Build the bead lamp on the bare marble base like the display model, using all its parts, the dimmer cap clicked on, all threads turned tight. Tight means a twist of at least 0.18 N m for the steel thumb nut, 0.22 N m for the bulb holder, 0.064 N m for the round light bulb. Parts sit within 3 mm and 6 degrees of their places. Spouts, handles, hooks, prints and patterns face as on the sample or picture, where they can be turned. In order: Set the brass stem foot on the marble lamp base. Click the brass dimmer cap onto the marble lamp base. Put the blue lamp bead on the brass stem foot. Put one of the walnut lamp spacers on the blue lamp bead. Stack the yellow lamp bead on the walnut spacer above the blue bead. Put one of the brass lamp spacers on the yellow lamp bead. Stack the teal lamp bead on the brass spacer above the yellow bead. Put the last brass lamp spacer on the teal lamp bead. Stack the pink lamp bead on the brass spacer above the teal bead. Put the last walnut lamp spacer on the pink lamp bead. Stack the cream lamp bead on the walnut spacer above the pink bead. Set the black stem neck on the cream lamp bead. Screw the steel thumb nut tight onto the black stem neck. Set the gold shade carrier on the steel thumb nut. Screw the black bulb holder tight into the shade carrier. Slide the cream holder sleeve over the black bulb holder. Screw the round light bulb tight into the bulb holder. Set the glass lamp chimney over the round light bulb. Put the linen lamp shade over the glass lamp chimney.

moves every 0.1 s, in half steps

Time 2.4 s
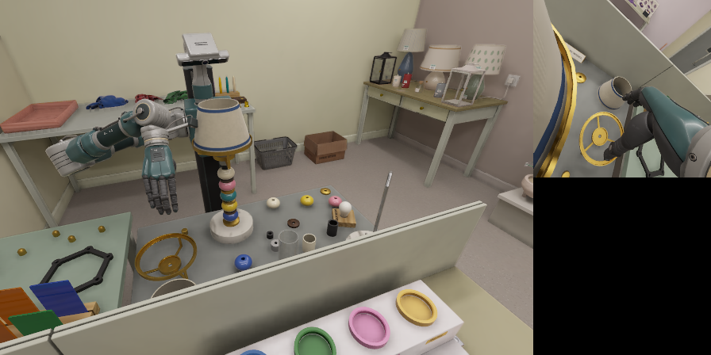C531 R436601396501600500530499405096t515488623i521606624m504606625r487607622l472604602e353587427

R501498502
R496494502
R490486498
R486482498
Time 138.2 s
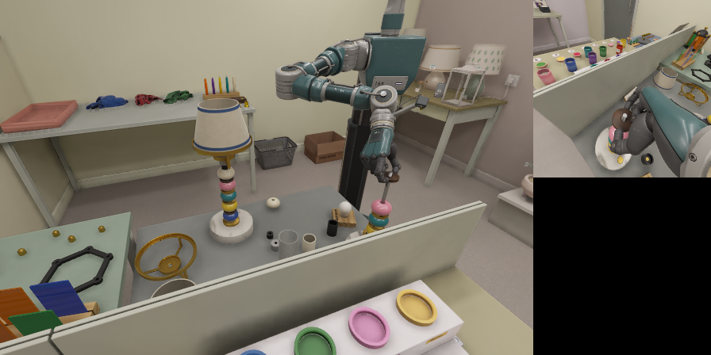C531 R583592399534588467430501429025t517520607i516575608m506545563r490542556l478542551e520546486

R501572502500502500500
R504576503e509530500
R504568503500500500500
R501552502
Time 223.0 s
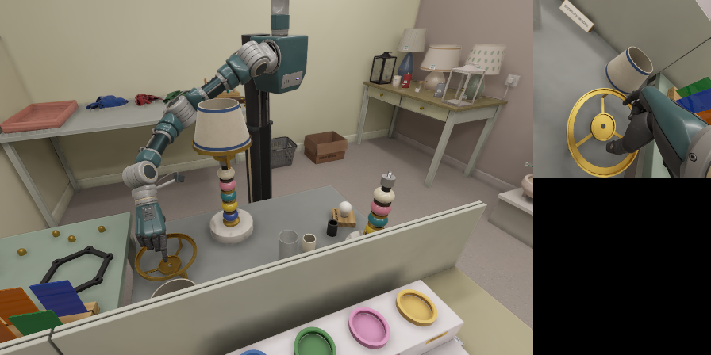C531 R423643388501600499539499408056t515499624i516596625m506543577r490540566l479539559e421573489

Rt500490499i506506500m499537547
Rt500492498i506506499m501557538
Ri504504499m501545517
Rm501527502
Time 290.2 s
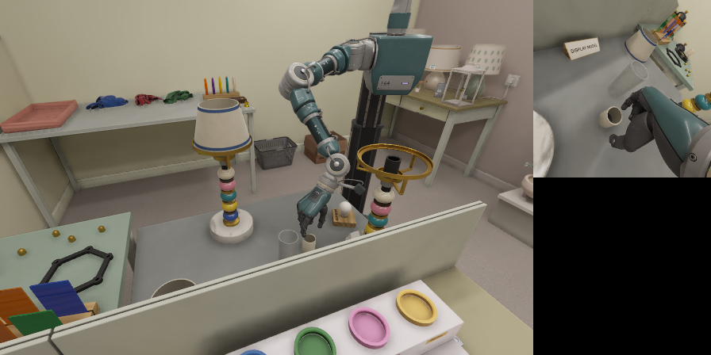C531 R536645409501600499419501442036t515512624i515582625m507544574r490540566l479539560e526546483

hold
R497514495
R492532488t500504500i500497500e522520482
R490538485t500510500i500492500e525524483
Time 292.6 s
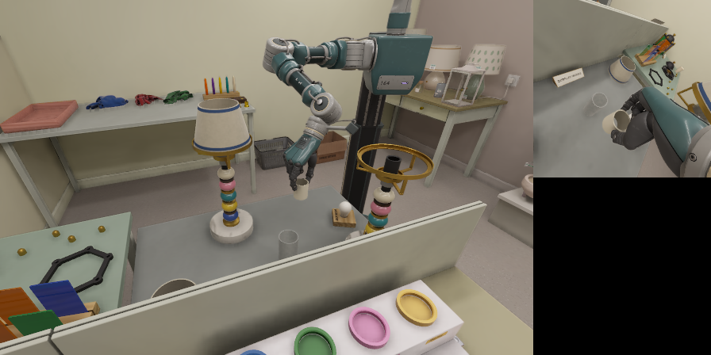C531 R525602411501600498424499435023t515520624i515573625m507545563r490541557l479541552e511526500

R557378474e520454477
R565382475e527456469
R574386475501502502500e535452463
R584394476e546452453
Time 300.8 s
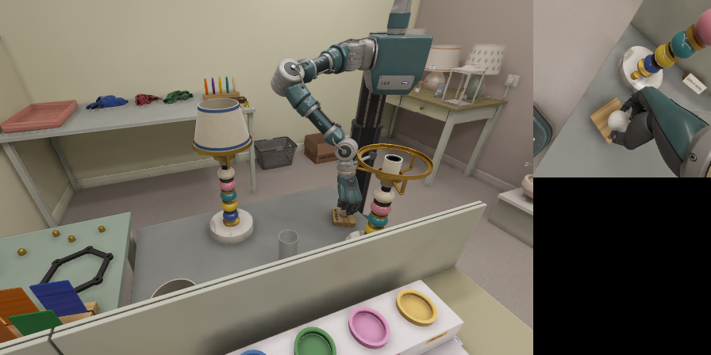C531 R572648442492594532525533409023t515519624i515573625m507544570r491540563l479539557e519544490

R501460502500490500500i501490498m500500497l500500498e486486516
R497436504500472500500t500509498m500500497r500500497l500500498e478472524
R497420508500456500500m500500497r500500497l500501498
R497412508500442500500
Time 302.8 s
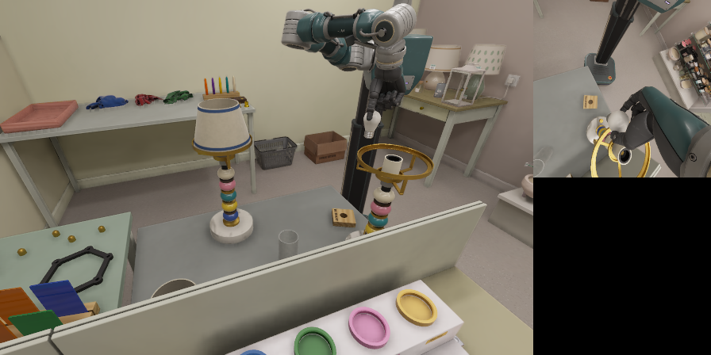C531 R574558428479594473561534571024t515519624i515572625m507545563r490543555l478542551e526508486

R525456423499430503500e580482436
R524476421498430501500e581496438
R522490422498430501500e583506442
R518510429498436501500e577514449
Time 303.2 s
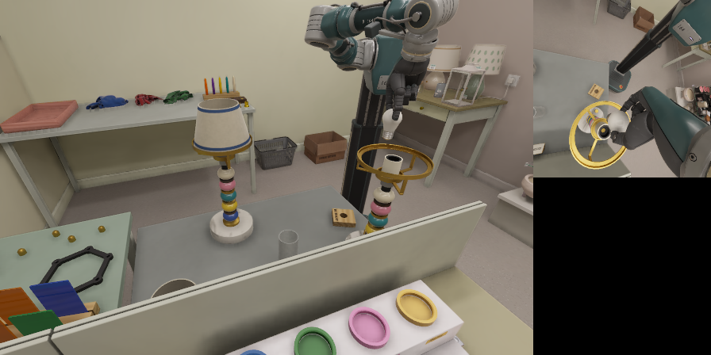C531 R580552409496594466514535593024t515519624i515572625m507545563r490543555l478542551e543506473

R517526438498446501500e567520456
R510534457498464501500e544522472
R507534479498480501500e524520481
R502522495498492501500e509512491
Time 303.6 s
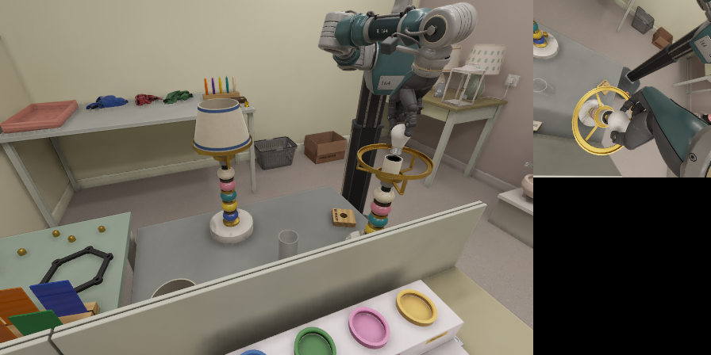C531 R582559400504594465492535593024t515519624i515572625m507545563r490543555l478542551e553509467

R503508501
hold
hold
hold
hold
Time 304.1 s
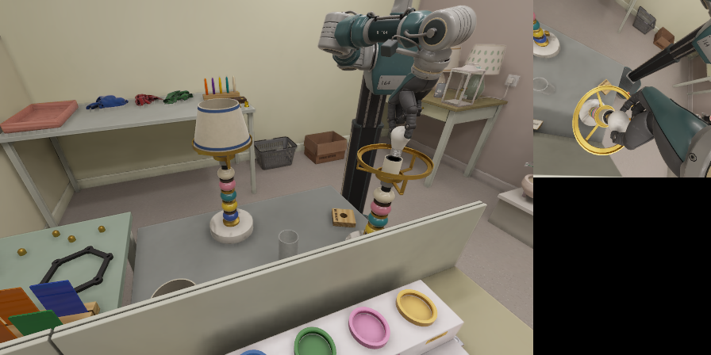C531 R582559400503593465492536593024t515519624i515572625m507545563r490543555l478542551e553510467

R502502504
R501506506497500499500
R501510506
R500510504
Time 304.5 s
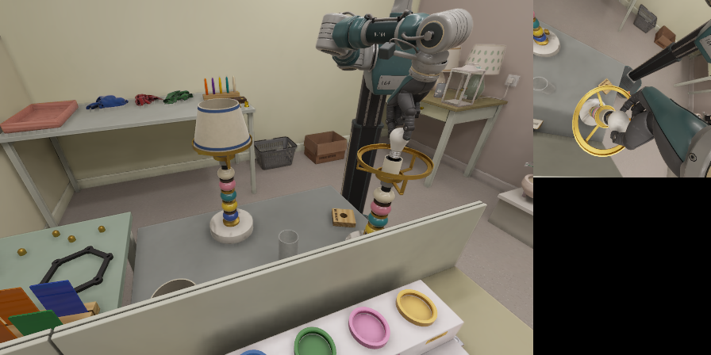C531 R581561401504593464492537593024t515519624i515572625m507545563r490543555l478542551e551510467

R504510503
R504510503
R504512503
R502512504
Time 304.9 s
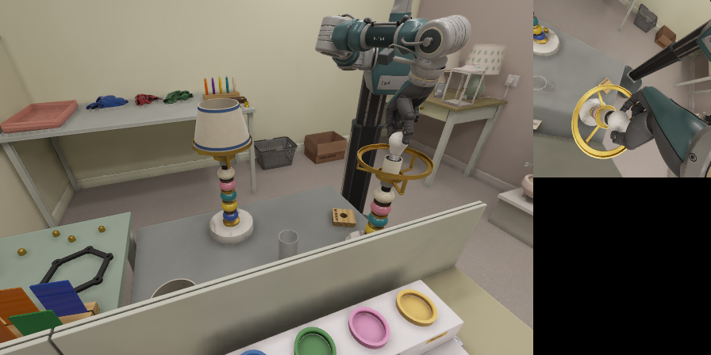C531 R582563401504593464492537593024t515519624i515572625m507545563r490543555l478542551e551511467

R502508504t502510498
R504498503
R503498501
hold
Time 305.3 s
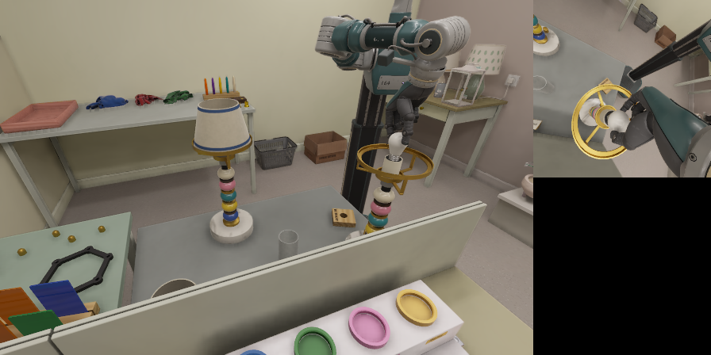C531 R582563401504593464492537593024t516519624i515572625m507545563r490543555l478542551e551512467

hold
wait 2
R504498503500528500500
R505498502500558500500
R509498500500588500500e500506500
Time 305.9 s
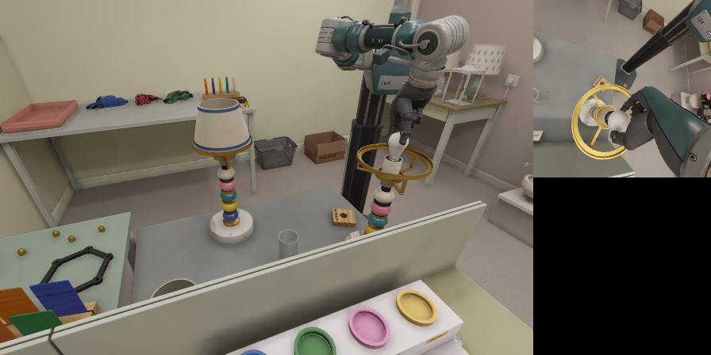C531 R582563401497593464510536593024t516519624i515572625m507545563r490543555l478542551e551513467

R509498500498606501500e495500503
R510498497498614501500e489500505
R510498497499616498500e483500506
R507498496499616498500e478496511
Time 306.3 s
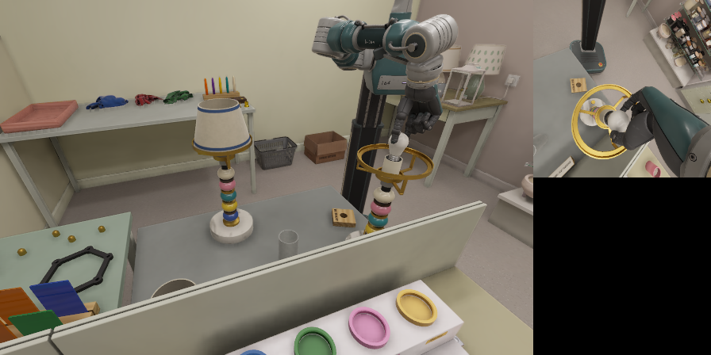C531 R582563400471593479579536551024t516519624i515572625m507545563r490543555l478542551e548512468

R506498495500616500500e477492516
R505498493498616501500e477488516
R504498494498616501500e478482518
R502498495498616501500
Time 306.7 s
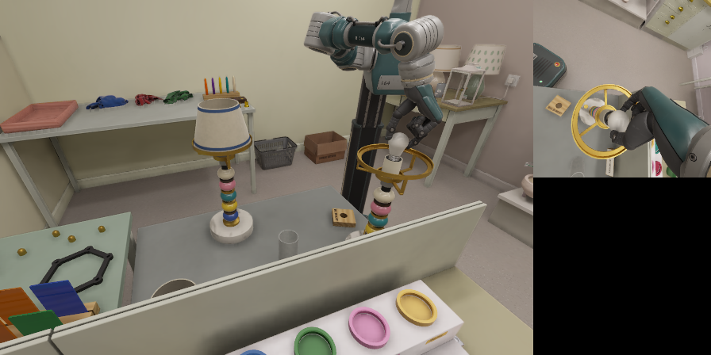C531 R582563399465594507591535476024t516519624i515572625m507545563r490543555l478542551e543509472

R499498494500616500500e485474519
R497498495499616498500
R496498495500618500500e498462519
R495498498500618500500
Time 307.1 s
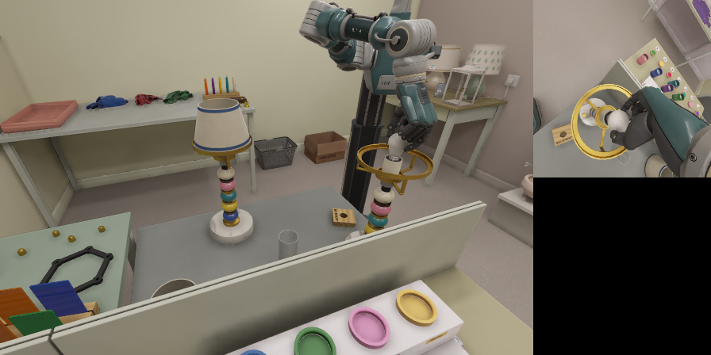C531 R582563399483594531544535417024t516519624i515572625m507545563r490543555l478542551e541503476

R496498500498616501500t499510499
R494498501498616501500e509478505
R493498504500616500500e509494496
R493498504500618500500
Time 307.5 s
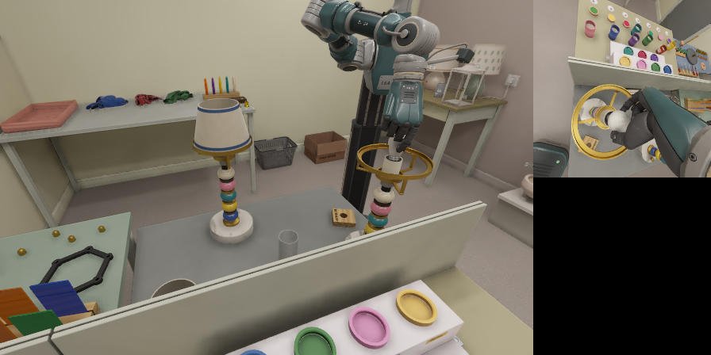C531 R581563399512594533470535411024t515519624i515572625m507545563r490543555l478542551e542497478

R494500505500618500500e517500489
R495498509500616500500e522502485
R495498509500616500500e528498484
R498498510501616502500e528508480
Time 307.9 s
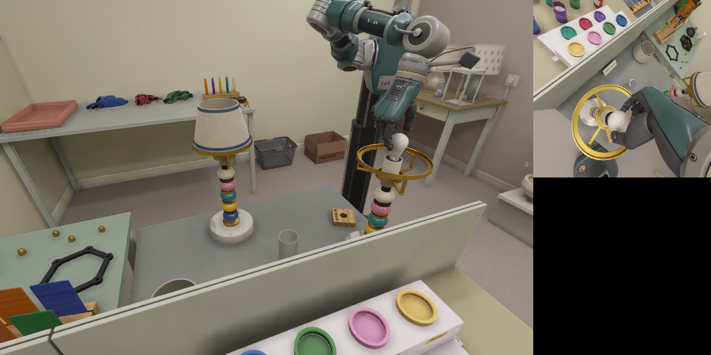C531 R581564399533593513414536463024t514519624i515572625m507545563r490543555l478542551e546496476

R501498511501618502500
R502500513500618500500
R503498512500616500500t502510498
R505498511500616500500e531506482
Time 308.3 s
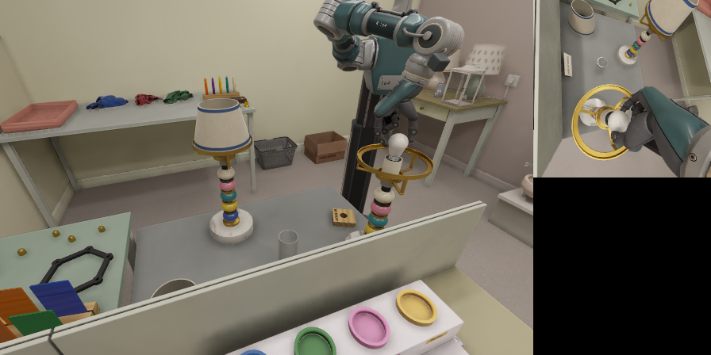C531 R581564400533593485415536539024t514519624i515572625m507545563r490543555l478542551e551498472

R507500510500612500500t502508499i501493499e530506483
R506498508500584500500t500503500i500498500e521504488
R507500505500554500500t500499500i500501500e526490494
R507500505500538500500t500499500i500501500e552460501
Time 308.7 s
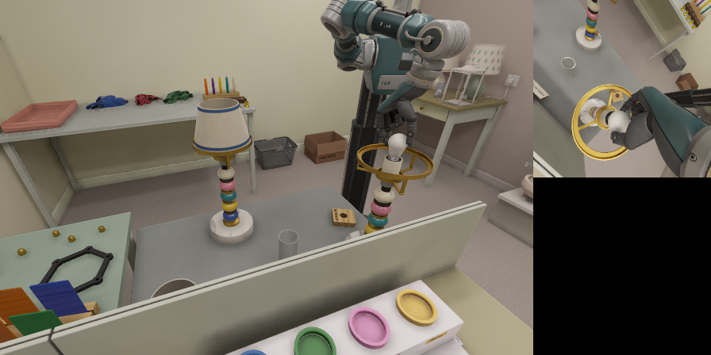C531 R581564401521593470448537577026t514518624i515573625m507545563r490543555l478542551e556497470

R504498505500532500500t500498500i500502500e567448505
R504496503500520500500t500498500i500503500
Rt500495500i500506500m500500502r500499501l500499501
Rt501494500i500507500m500499506r500499502
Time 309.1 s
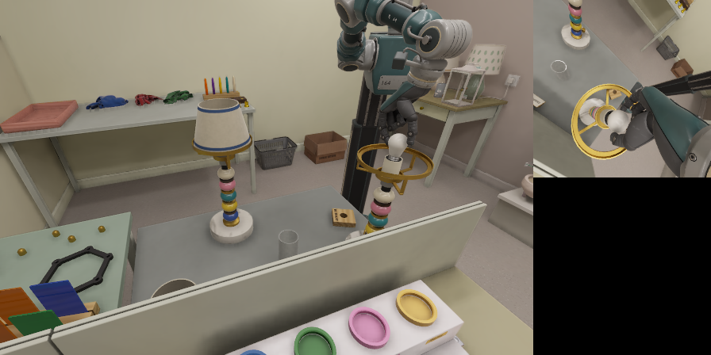C531 R581564401517593468458537583030t514515624i515577625m507545563r490543556l478542551e564490471

R499500503m500498507r500499505l501498505
Rt501498500m500499507r500499504l501499504e508500498
Rm499500506r500498507l501498504
Rr500500504l500499505
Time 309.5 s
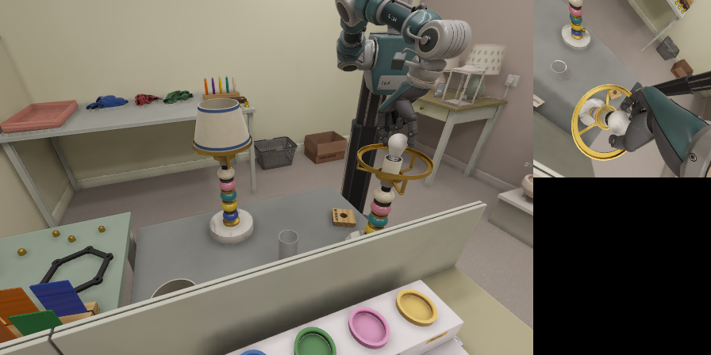C531 R581564401517593468458536583036t515511624i515582625m506543572r490540562l479539556e565490471

Rr499501503
R500498500500482500500m500500501r500500502e487512497
R498498501500454500500e468520498
R497500499500422500500e446534500
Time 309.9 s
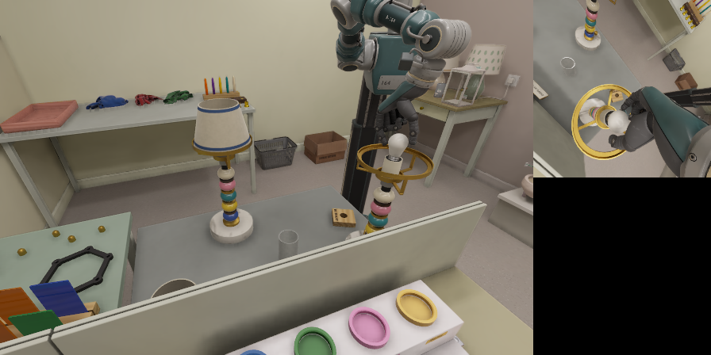C531 R581564401524593472441536572036t515511624i515582625m506543574r490541565l478539559e562491471

R496500495498398501500r500499501e441538502
R496498493498384501500r500500501e445536505
R501496493500378500500e453526509
R503498492500378500500
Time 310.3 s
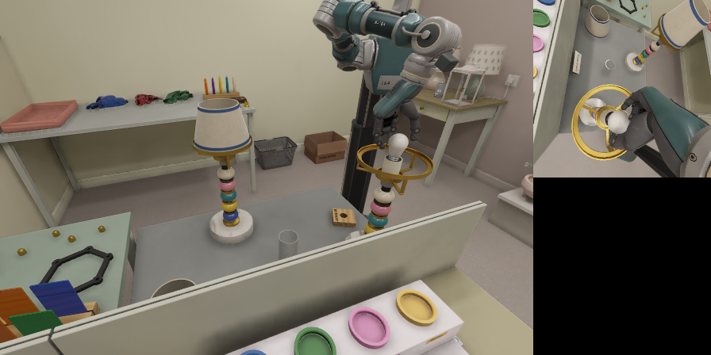C531 R580564400536593494408536515036t515511624i515582625m506543574r490540566l478539560e550497473

R505498493498378501500e466510512
R506500495498378501500e469510513
R508498494500378500500e470516511
R509500496500378500500e470524508
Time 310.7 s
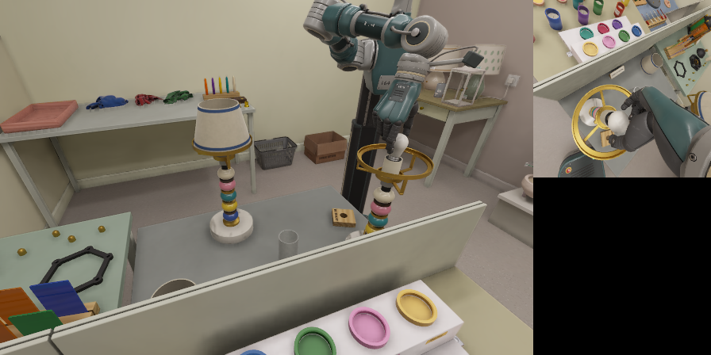C531 R581563399525593526436536431036t515511624i515582625m506543574r490540566l478539560e543500476

R510500497500378500500e473526504
R512500501498378501500e477530503
R512498501498378501500e483534497
R513498503500378500500e491538491
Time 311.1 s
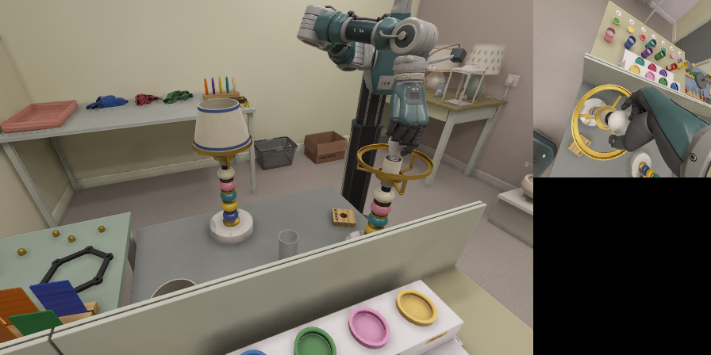C531 R582564399499594535501535406036t515511624i515582625m506543574r490540566l478539560e539505476

R512498505500378500500e497536488
R511500508500378500500e504536485
R509500509500378500500e513536480
R508500512500378500500e519530480
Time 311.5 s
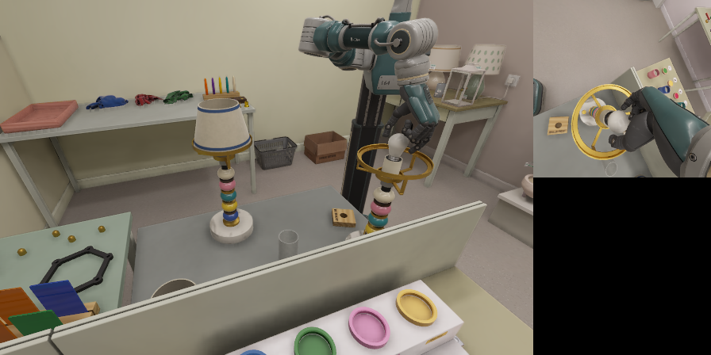C531 R582564399470594518578535448036t515511624i515582625m506543574r490540566l478539560e539512473

R506500513500376500500e523526480
R504498513500376500500e529522477
R503498512500378500500e533516477
R501498511500378500500e535504481
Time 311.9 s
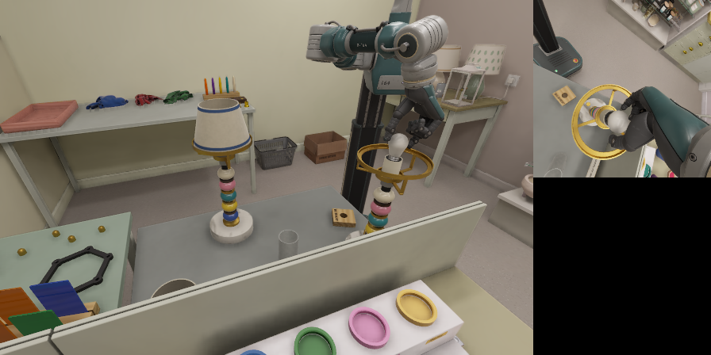C531 R582564400466593488590535526036t515511624i515582625m506543574r490540566l478539560e544516469

R496500511500378500500e533502481
R495498509500378500500e529504486
R494500510500378500500e522502489
R495500507498376501500e516498492
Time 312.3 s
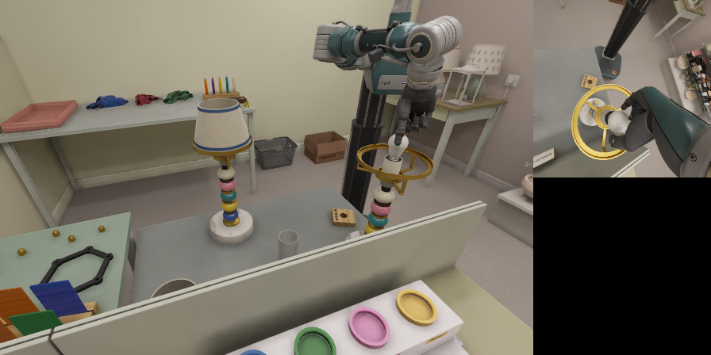C531 R582564401487593466537536585036t515511624i515582625m506543574r490540566l478539560e549516467

R493498504498378501500i500499500e513496494
R495498503501390502500t500506500i500494500e511496495
R496500502501410502500t500512500i500488500
R498500501501440502500i500488500
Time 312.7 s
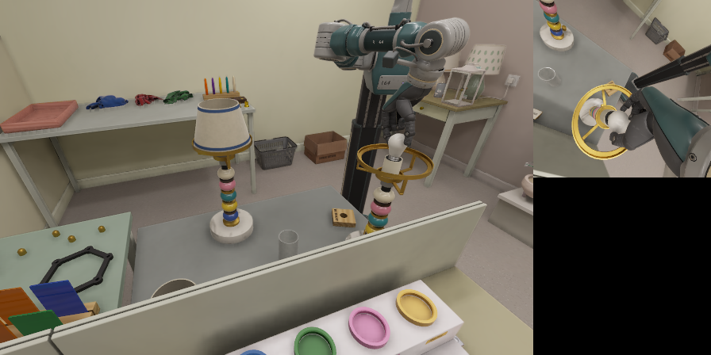C531 R581564401512593465471537588025t515518625i515574626m506543574r490540566l478539560e549515467

R501500502500472500500t500511500i500489500
Rt500500499i500498499
Rt500504499i501494499m500500499r500500498l501501499
Rt500509498i501490498m500500497r500500497l501500497
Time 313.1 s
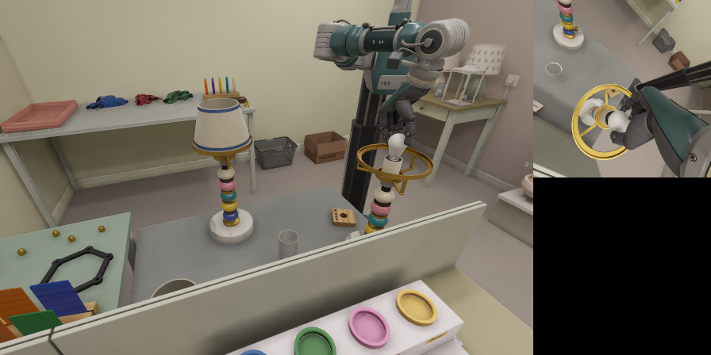C531 R581564401515593466465537586024t515519624i515573625m506543573r490540565l479539559e549515467

hold
R504498503500506500500t500511498i501489498m500500497r500500497l501500497
R504498503500532500500m500500497r500500497l501500497
R506498504500562500500m500500497e507502496
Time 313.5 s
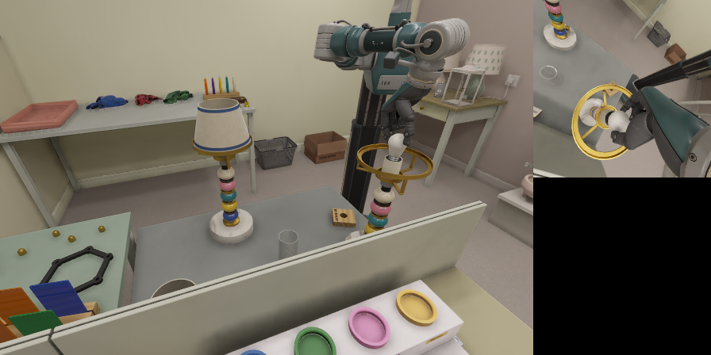C531 R581564401510593465479537591023t514520624i515572626m506544569r491540561l480539555e549515467

R511498504498592501500i501489498m500500497r500500497l500500498
R513498503498612501500
R512498501500620500500m500500497r499500497l500501498e497506499
R512498497500622500500e492498506
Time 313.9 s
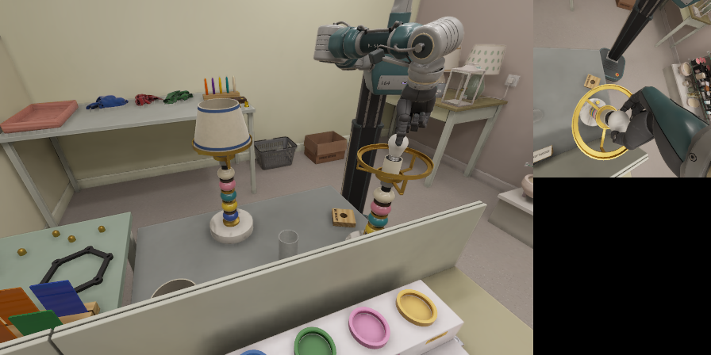C531 R582564401482593469549536579023t515520624i515572626m506544566r490540559l479540553e549516467

R511498495500622500500e485498510
R509498496497622499500m500501498r500501498l500501499e475500512
R505498493497622499500e470496517
R505498493500622500500e472490520
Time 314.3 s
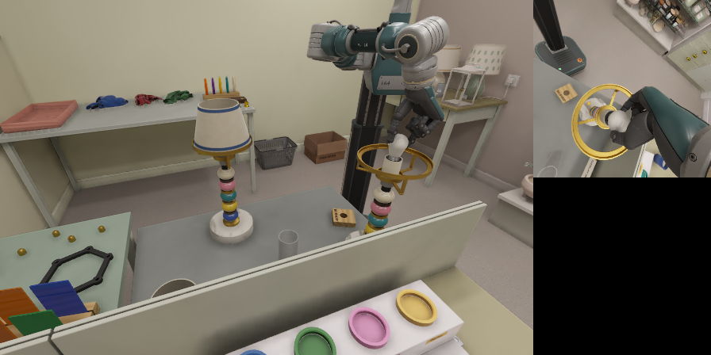C531 R582564400465593493593535513023t515520624i515573626m506544564r490541557l479541552e545515469

R503498492500622500500m500501499r500502499l500501499e474486519
R501498493498622501500
R499498494498622501500e478480520
R497498495500622500500e486470520
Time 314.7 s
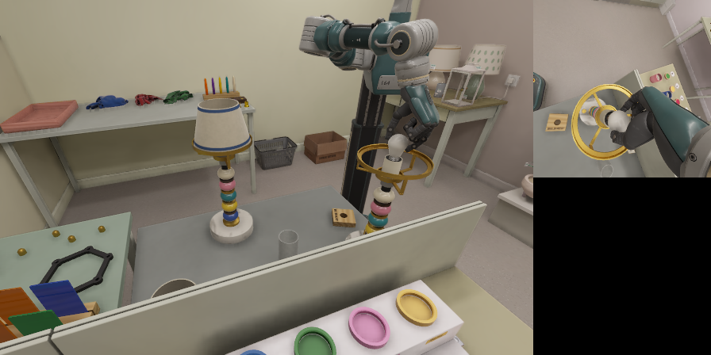C531 R582564399473594522570535438024t515519624i515572626m506545563r490543556l478542551e539512473

R496498495499622498500
R494498496498622501500e500466513
R493498499500622500500
R494498501500622500500e516464505
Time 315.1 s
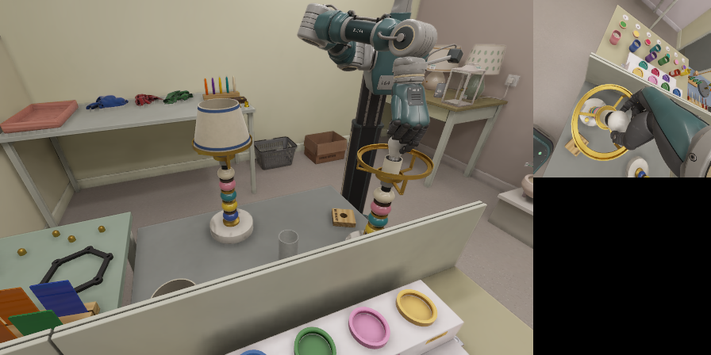C531 R582564399501594535499535406024t515519624i515572626m506545563r490543556l478542551e539504476

R493498504500622500500
R492498506500624500500e529470495
R495498507500624500500e533476490
R496498511500622500500e535484485
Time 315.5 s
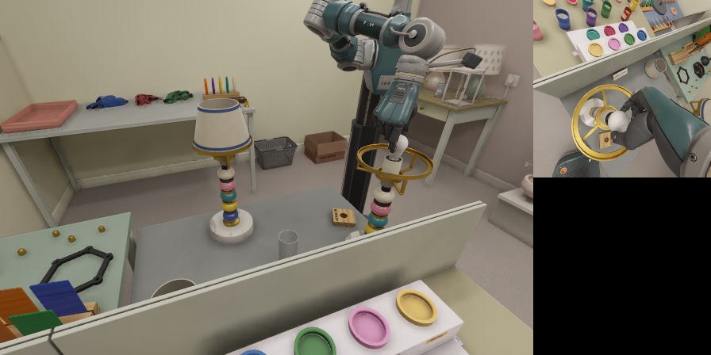C531 R581564399526594524435535433024t515519624i515572626m506545563r490543556l478542551e544498476

R498498510500622500500e529504481
R499498512501622502500
R502498513500622500500
R504498513500622500500
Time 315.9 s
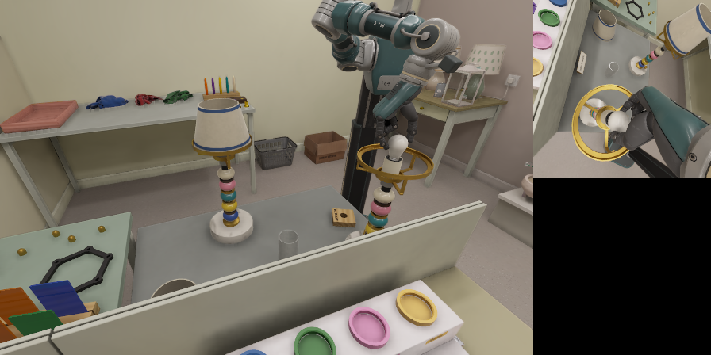C531 R581565400535593492408536517024t514519624i515572626m506545563r490543556l478542551e549498473

R506500513500622500500e531506482
R507500510502614499500t501507499i501492498e531506482
R506498508500584500500t500502500i500498500
R505500506500552500500t500499500i500501500e516502492
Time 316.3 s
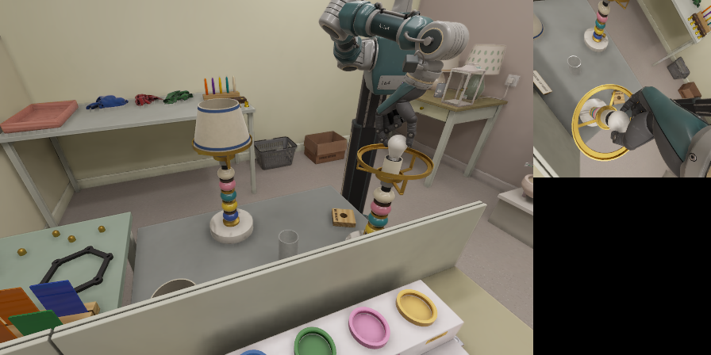C531 R581565401523593471441537572025t514519624i515573626m506545563r490543556l478542551e554499470

R507500505500536500500t500499500i500501500e539470499
R506498504500532500500t500498500i500502500e564448504
R504496503500522500500t500498500i500503500e553460503
R501496502500510500500t500494500i500508500m500499502r500499502l500499501
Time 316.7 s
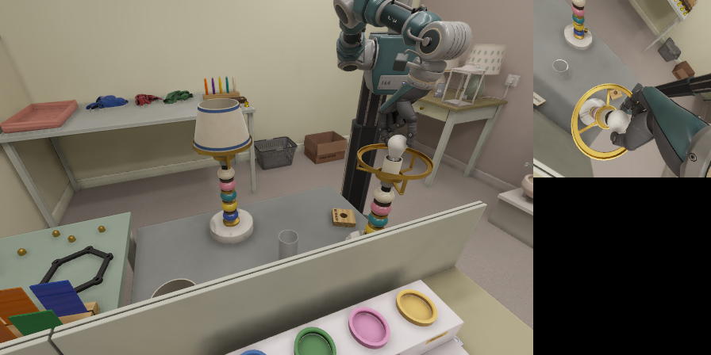C531 R581564401517593468456537582029t514516624i515576626m506545563r490543556l478542551e563491471

Ri500508500m500499506r500499504l500499504
Rt501496500i500506500m500498507l500499503
Rm500499507r500499506l501499505
Rm500500505l500500503
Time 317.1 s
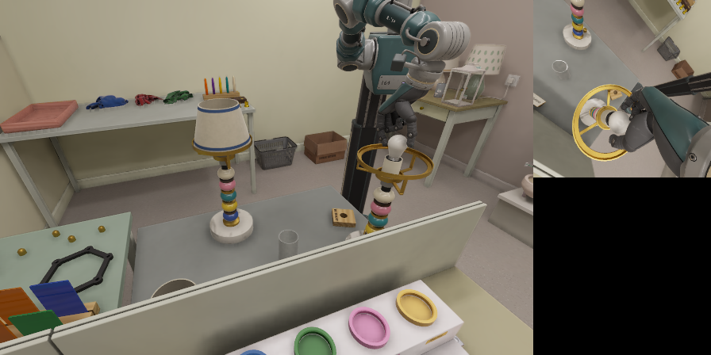C531 R581565400517593468457537582036t515512624i515583626m506543570r490541560l478540555e564490471

R504500505m500500504r500499505l500500503
R504500505r500500502l500500502
R504498505r500500502
hold
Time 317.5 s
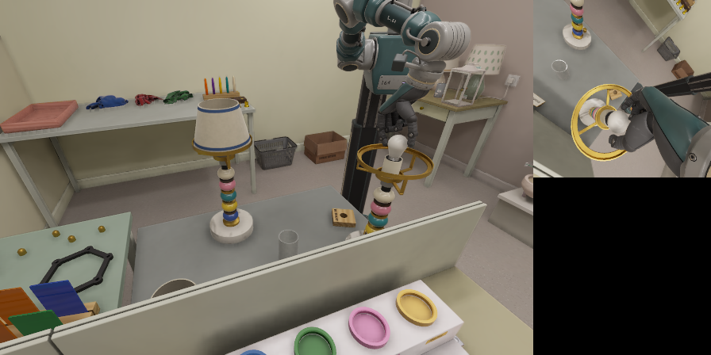C531 R581565401517593468457537582036t515511624i515583626m506543574r490540565l478540558e564490471

Rl500500501
hold
R501500502500486500500
R500500500500460500500l501499501e477518498
R497500499500430500500e452536497
